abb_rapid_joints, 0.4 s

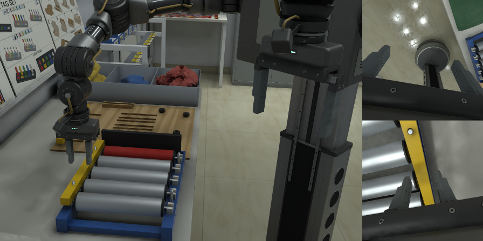R joints 82 33 -110 68 -65 2 -94, 591 -342 122, 0 0 -100, 67 -74 0, 40. L joints 129 27 -129 90 -72 34 147, 564 288 452, 0 0 -100, 0 -100 0, 110. Torso joints 875. Base. Camera 1097 597 691, -64 -66 -39, -73 68 3
T_ROB_R: MoveAbsJ [82.1,32.6,-110.0,68.5,-65.0,2.4,-94.5], vmax, fine, tool0;
T_ROB_R: g_MoveTo 40.3;
T_ROB_L: MoveAbsJ [129.5,27.1,-128.6,90.2,-71.9,34.4,146.7], vmax, fine, tool0;
T_ROB_L: g_MoveTo 110.0;
Set_torso [875.2];
Set_base [0.0,0.0,0.0];

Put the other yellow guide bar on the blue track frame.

T_ROB_R: MoveAbsJ [84.8,43.7,-110.3,76.0,-66.1,2.0,-98.7], vmax, fine, tool0;
Set_base [0.0,-0.2,0.0];
